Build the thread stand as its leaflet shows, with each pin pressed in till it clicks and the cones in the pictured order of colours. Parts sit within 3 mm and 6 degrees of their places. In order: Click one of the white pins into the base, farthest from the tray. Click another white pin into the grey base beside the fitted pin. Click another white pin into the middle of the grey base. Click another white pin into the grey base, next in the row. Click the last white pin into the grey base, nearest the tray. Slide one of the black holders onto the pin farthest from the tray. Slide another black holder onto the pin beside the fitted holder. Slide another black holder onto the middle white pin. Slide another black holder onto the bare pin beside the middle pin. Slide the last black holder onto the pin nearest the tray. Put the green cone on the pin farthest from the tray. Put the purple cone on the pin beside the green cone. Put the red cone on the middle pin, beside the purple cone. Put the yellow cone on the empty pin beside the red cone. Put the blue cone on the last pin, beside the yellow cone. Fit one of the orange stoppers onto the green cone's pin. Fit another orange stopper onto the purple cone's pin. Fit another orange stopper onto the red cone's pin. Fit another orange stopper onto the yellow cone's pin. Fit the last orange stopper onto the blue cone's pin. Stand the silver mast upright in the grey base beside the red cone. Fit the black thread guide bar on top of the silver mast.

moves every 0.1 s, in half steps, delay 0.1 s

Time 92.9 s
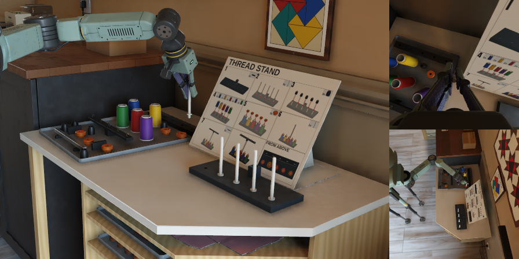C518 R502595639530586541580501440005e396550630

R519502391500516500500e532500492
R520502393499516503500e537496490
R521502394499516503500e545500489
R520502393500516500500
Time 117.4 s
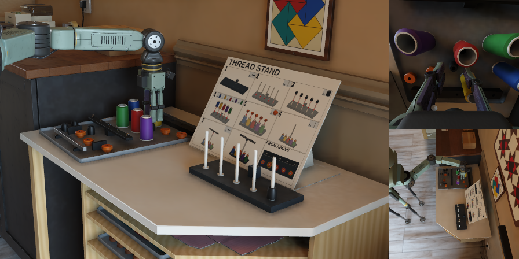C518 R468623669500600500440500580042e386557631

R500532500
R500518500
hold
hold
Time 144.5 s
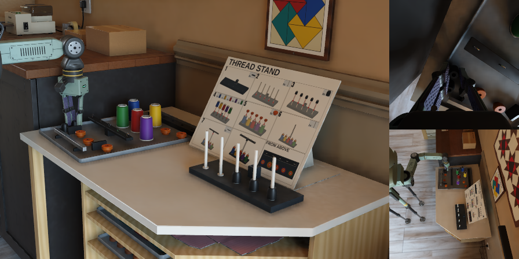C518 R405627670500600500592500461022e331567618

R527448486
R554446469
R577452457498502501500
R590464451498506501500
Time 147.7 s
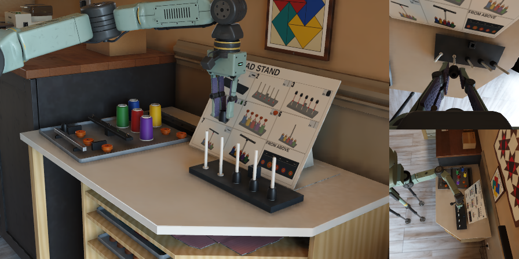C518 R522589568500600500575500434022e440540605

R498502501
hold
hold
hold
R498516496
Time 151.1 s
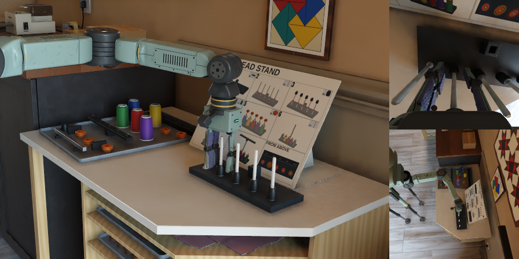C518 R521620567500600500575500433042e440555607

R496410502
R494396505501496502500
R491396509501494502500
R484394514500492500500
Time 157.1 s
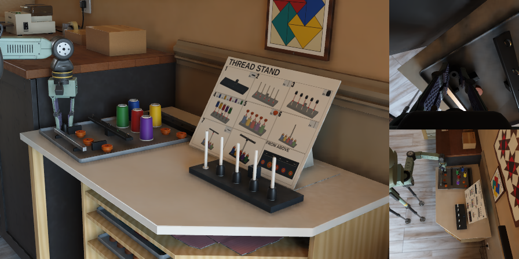C518 R398627662500600500600500508022e323561613

R502486499
R504464498
R515442489500502500500e504476505
R534426474500506500500e514472511
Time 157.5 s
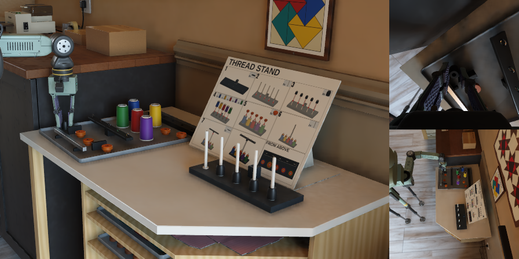C518 R399622662500600500600500508022e323558613

R556428459500510500500
R571444448498512501500
R581460440498514501500
R586468438500518500500
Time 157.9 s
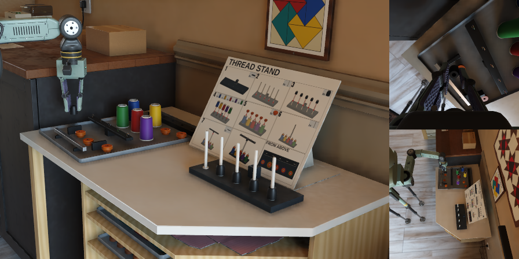C518 R412608652500600500600500500022e330551618

R586474438500520500500
R587476435499520498500
R587474435499520498500
R584474438497520499500
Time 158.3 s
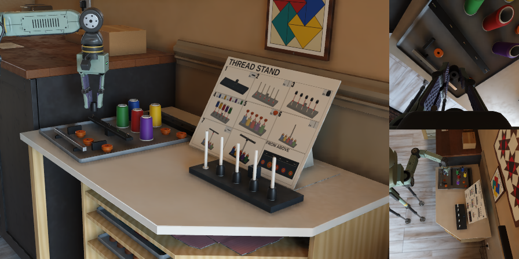C518 R431602638500600501599500485022e344547625

R586474438497520499500
R588474437500520500500
R586474438500520500500
R584474438499520498500
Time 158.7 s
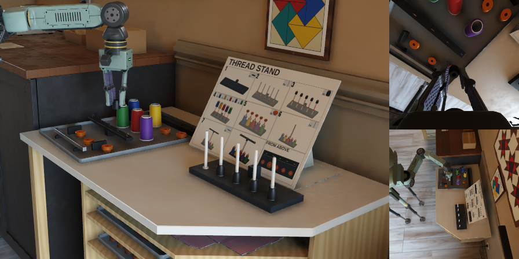C518 R451596624499600500595501470022e364543630

R584476438499520498500
R584476438500520500500
R586474438499520498500
R586474438501520497500
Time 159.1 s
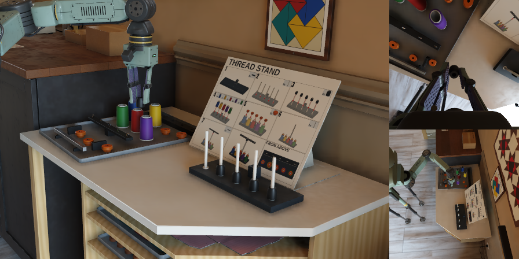C518 R469591610499600500590501456022e385539630

R587474435501522497500
R587474435499522498500
R588474437499518498500
R584474438500516500500
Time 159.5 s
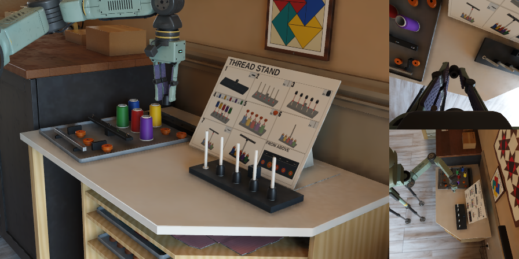C518 R489585596499600500581500442022e407536624

R584478438500514500500
R579486443501510497500
R566504451501506497500
R548526465501504497500
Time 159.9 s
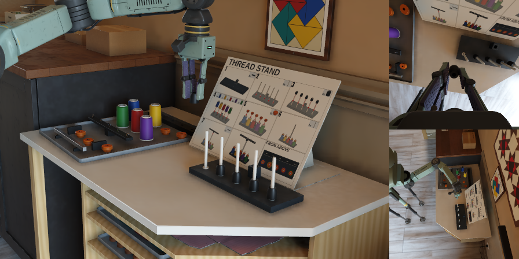C518 R507581583499600500576501434022e426534615

R527540481
R510540493
R502528499
hold
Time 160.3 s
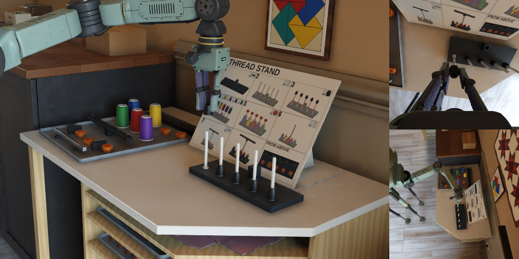C518 R512588579500600500575500433022e429538613

hold
hold
hold
hold
R497518497
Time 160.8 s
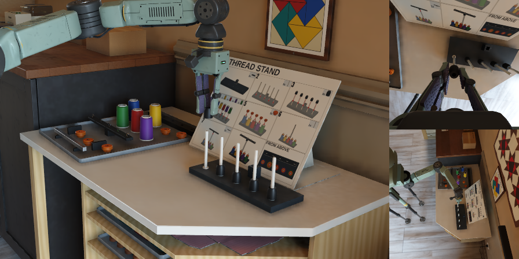C518 R512589579500600500575500434022e429538614

R494536496
R497538497
R499532498
R499528498
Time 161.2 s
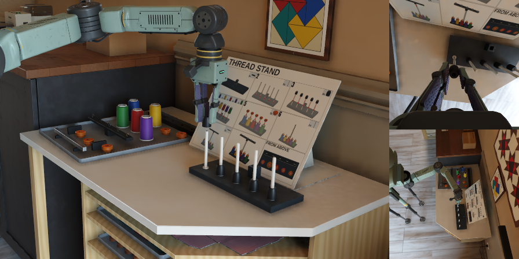C518 R511596579500600500575500434022e429541615

R500532500
R500544500
R499556498
R500564500
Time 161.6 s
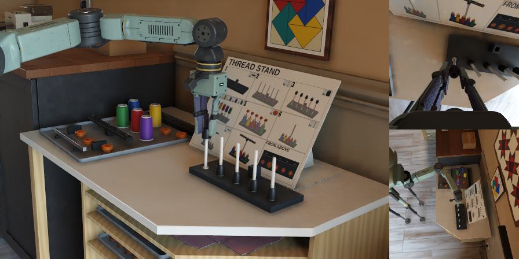C518 R511606579500600500575500434022e429546615

R500568500
R500564500
R500550500
R500538500
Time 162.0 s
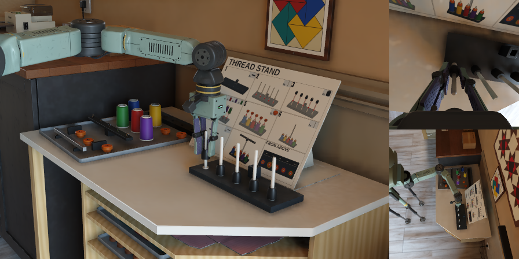C518 R511620579500600500575500434022e429552616

R500526500e501522502
R500516500
hold
hold
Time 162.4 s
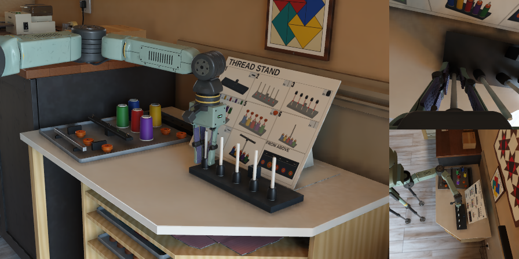C518 R511623579500600500575500434022e429555616

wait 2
R498500501500500500532
hold
R500500500
hold
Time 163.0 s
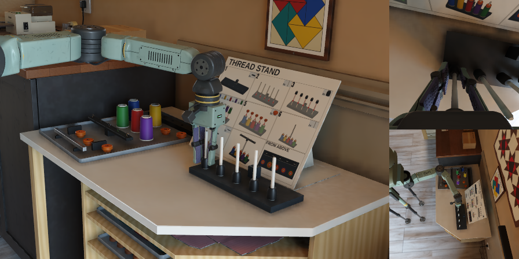C518 R511623579500600500575500434032e429555616

hold
hold
hold
hold
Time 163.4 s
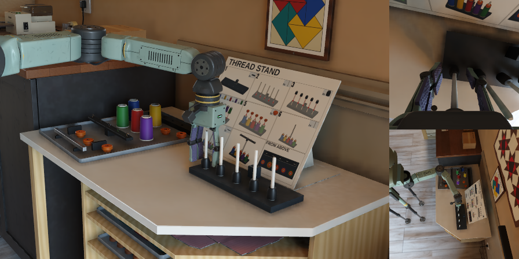C518 R511623579500600500575500434054e429555616

R500488500
R500464500
R499436503
R499414507500498500500
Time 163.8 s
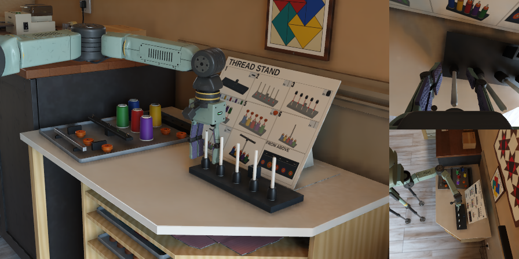C518 R511618579500600500575500434054e429551616

R495404518501496502500
R491404528499492503500
R486410543498490501500
R482428558500492500500
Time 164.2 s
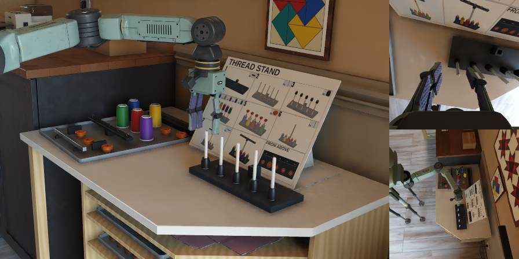C518 R510597583500600500578500437054e425541617

R477454576500490500500
R471482592500488500500
R466502596500490500500
R460508597500490500500
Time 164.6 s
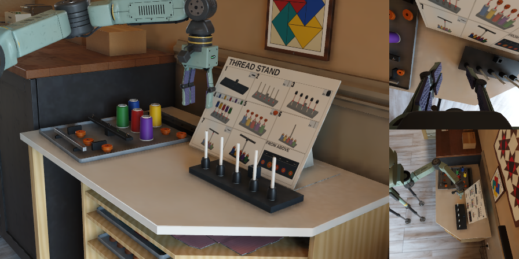C518 R504589601500600500582500443054e415539622

R455510595501488502500
R451510592501488502500
R446512590500488500500
R440512590500488500500
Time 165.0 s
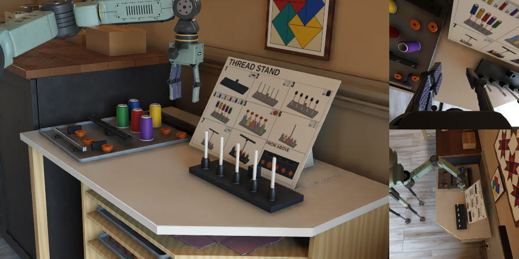C518 R494591622500600500587500451054e402540627

R436512588500488500500
R435512584501488502500
R433510580501490502500
R430510579502490499500
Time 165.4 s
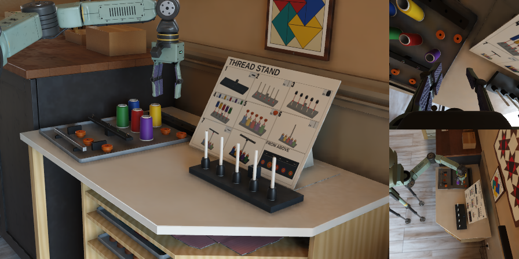C518 R479594641500600500591500459054e388542630

R429510577502488499500
R426512579501488502500
R428512578501488502500
R429510577500490500500
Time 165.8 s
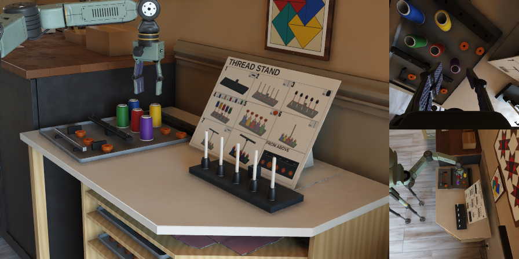C518 R463596658500600500594500467054e376543631

R431512577500492500500
R431518577500492500500
R443528563
R457540546
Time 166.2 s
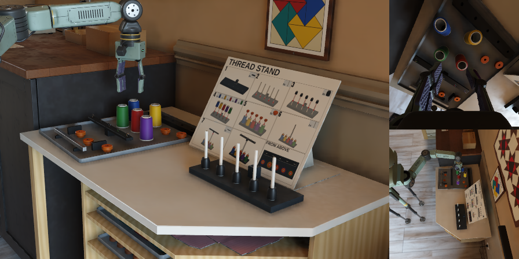C518 R448599675500600499596499473054e369546631

R475544527503498501500
R491538510
R499526503
hold
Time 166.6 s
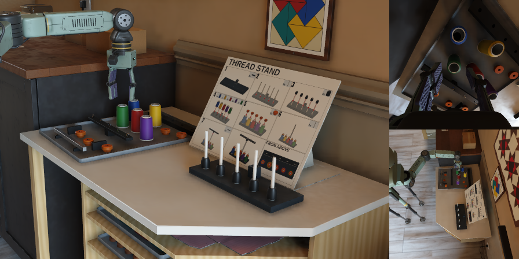C518 R443608680500600500596500473054e367550631

hold
hold
hold
hold
R500516500
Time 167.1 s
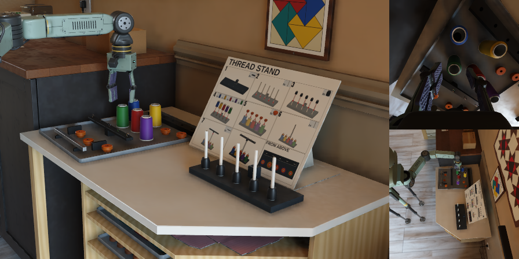C518 R443609680500600500596500473054e367550631

R500532500
R500540500
R500538500
R499532498
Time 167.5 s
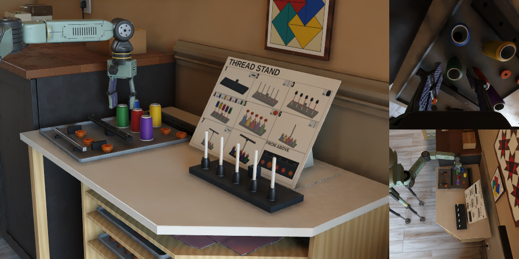C518 R443616680500600500596500473054e367554631

R500524500
R500512500
hold
hold
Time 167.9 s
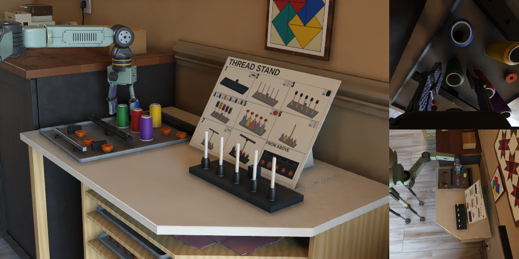C518 R443620680500600500596500473054e367555631

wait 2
R500500500498500501460
R500500500498500501460
R500500500500500500460
R500500500500500500460
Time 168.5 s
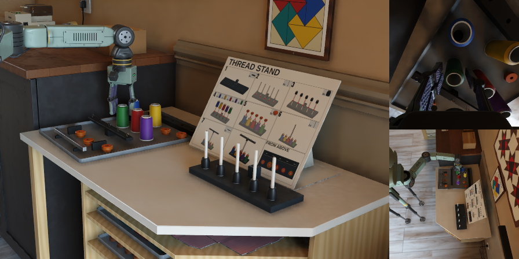C518 R443620680500600500596500473042e367555631

R500500500500500500460
R500500500500500500490
R500500500500500500490
R500500500500500500490
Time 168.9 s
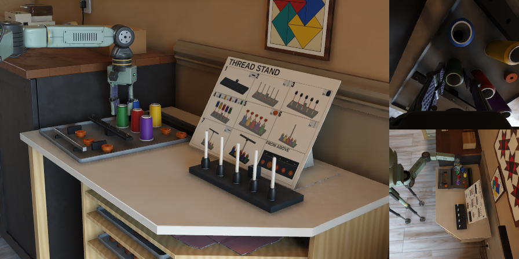C518 R443620680500600500596500473037e367555631

R500488500e498502501
R500466500
R503438497500502500500
R505414491
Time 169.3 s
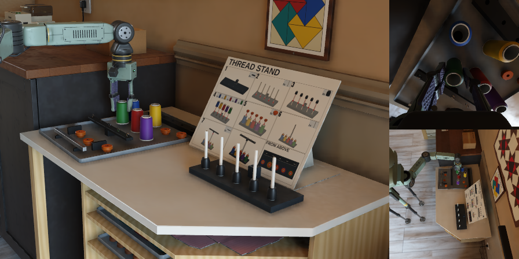C518 R443612679500600500596500473037e367553631

R511402480500504500500
R518402468500504500500
R525412454500506500500
R533426441498508501500
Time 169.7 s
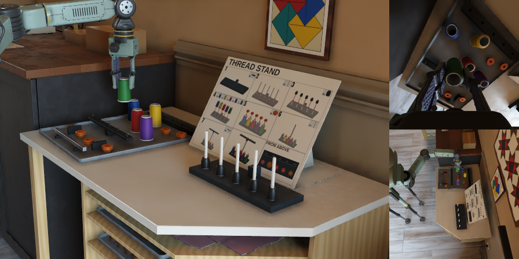C518 R447592673500600501595500470037e368542630

R542440427498510501500
R546462416500510500500
R549478413500510500500
R551488407497512499500
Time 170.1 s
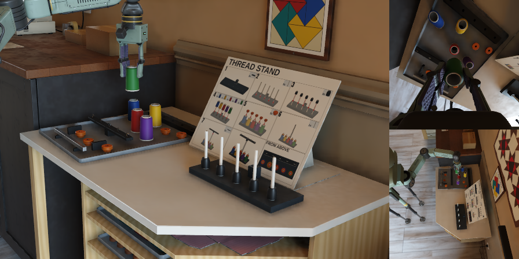C518 R457582655500600501593500463037e371536629

R551494407498512501500
R551496409498512501500
R552496406500512500500
R550496410499510498500
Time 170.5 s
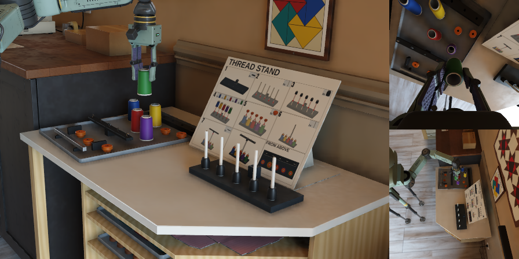C518 R468581634499600501589501454037e380534629

R551496407497510499500
R551496409498512501500
R552496406500512500500
R551496409499512498500
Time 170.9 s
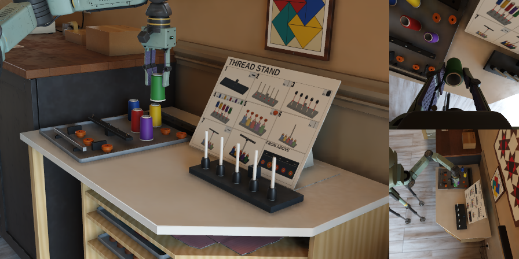C518 R480580614499600501585501447037e392533628

R555496408499512498500
R556496409500510500500
R559496410498510501500
R560496414499512498500
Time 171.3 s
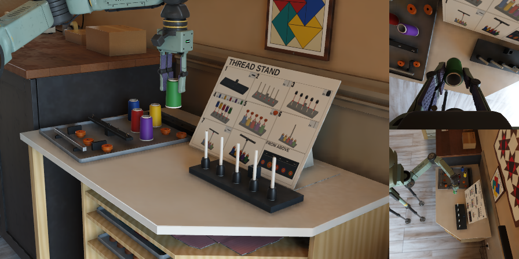C518 R492579594499600500580501440037e408531623

R561496416499512498500
R564496417499512498500
R566496418500512500500
R567496420500510500500
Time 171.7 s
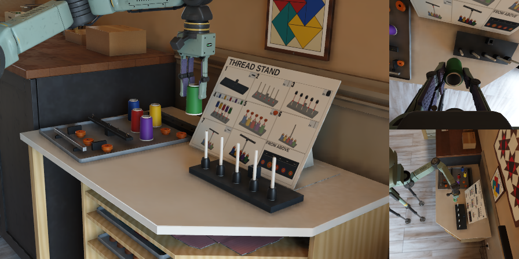C518 R507578575499600500574501433037e426530613

R569494423501510497500
R571494424501512497500
R573496424499512498500
R574498425499510498500
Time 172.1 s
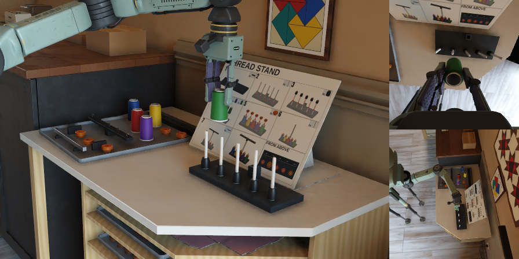C518 R522577558499600500568501427037e443530598

R576496425499508498500
R576496425501508497500
R576500425501506497500
R574506430501504497500
